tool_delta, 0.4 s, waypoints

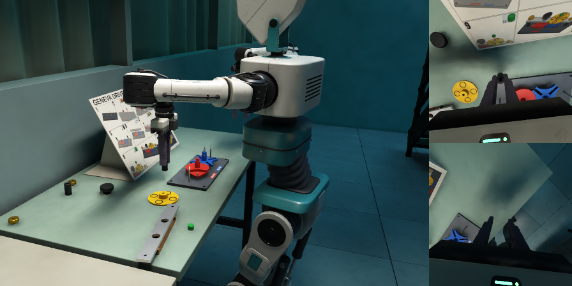R 126 374 1541, 0 100 0, 97 0 24, 42. L -165 470 1209, -1 100 0, 28 0 96, 19. Base. Camera 541, 1 31 95, 100 -3 0

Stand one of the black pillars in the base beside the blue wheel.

R500500500 L442625466500500500481 B500500500
